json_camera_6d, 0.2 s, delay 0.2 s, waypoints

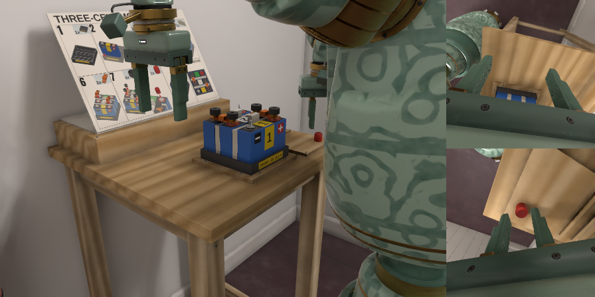R 244 -63 919, 2 93 37, -100 0 5, 31. L -100 -65 593, 3 93 36, -74 -22 63, 80. Base. Camera 336, -2 -93 -36
{"right": {"position": [0.244, -0.063, 0.919], "rotation": [-0.050, 0.369, -0.928, -0.999, -0.002, 0.054], "gripper": 0.031}, "left": {"position": [-0.100, -0.065, 0.593], "rotation": [-0.670, 0.282, -0.686, -0.741, -0.221, 0.634], "gripper": 0.080}, "base": [0.000, 0.000, 0.000]}

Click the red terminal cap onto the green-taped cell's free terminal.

{"right": {"position": [0.243, -0.038, 0.930], "rotation": [-0.045, 0.363, -0.931, -0.999, -0.001, 0.048], "gripper": 0.031}, "left": {"position": [-0.100, -0.066, 0.593], "rotation": [-0.668, 0.286, -0.687, -0.743, -0.220, 0.631], "gripper": 0.080}, "base": [0.000, 0.000, 0.000]}
